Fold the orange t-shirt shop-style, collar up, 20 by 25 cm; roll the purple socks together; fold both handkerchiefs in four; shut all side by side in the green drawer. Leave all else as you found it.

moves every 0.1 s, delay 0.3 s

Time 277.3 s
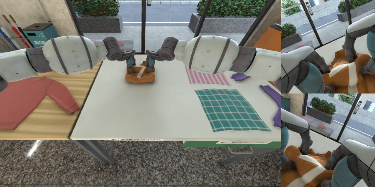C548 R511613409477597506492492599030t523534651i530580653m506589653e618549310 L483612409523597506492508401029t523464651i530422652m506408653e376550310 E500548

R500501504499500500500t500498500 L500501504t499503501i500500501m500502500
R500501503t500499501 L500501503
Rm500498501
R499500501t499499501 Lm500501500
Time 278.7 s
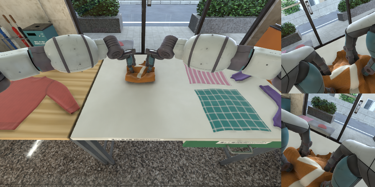C548 R511613411477597505491492599027t522529653i530575655m506578655e617548311 L483612411523597505492507401032t522471653i530423654m506412654e377549311 E500548

R501481500500499500500i500508500m500505500e502487500 L500482499500501501500i500493500
R504480500500496497500i500505500 L497480499500505503500
R507481499500492495500 L493481499500509505500i500499500m500499500
R510483499500489493500 L490484500500511507500t500496500i500503500m500501500
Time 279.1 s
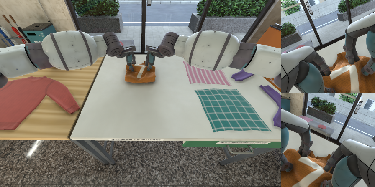C548 R511608410477597505491492599028t522531653i530580655m506581655e617547310 L483607411523597505492507401034t521470653i530418654m506414654e377547311 E500548

R511486499500487492500 L489487500500512507500t500499500i500499500
R511487499499487492500 L489489499499513508500t500497500i500501500e497485498
R511488499499487492500 L488489499499513508500t500502500i500498500e497485498
R511488499500488493500 L490488499500512507500e500488500
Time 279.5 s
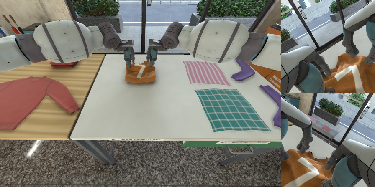C548 R514600410484599503478493597030t522532653i530583655m506583655e618540310 L479600410516599503478506403032t521468653i530417654m506414654e376541310 E500548

R510491498500490494500 L491491499500510506500e499491499
R507491500500492495500 L493492500500508505500
R505495500499494496500 L494496499499506504500
R502497500 L497497500499504502500
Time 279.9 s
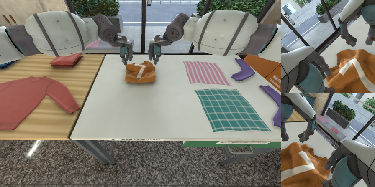C548 R520596409495600501460497592030t522532653i530583655m506583655e620535309 L474595410505600501460503408033t521469653i530415654m506415654e375536310 E500548

R501499500500499499500
hold
hold
R498501505500496500500t500503500i500498500m500497500 L502501504500503500500t500499500m500501500
